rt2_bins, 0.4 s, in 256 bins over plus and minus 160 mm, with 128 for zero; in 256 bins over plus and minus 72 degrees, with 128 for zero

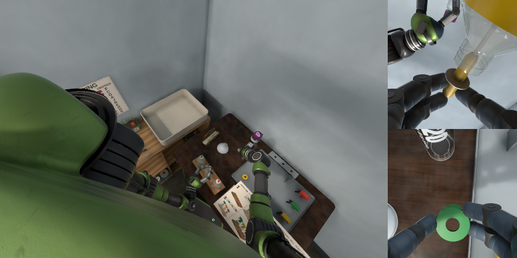R 569 -91 113, 33 -8 -94, -22 -98 0, 26, tips 0 -23 146, 12 19 145, -12 21 146. L 350 80 173, 89 -32 32, 43 84 -34, 6, tips 0 12 146, 12 -12 147, -12 -12 147. Base. Camera 91 34 1043, 45 26 -86, 50 -87 0

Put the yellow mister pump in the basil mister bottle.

0 128 128 128 128 128 128 233 128 128 128 128 128 128 128 128 128 128 128 119 128 128 128 248 128 130 129 128 124 130 128 127 129 128 128 128
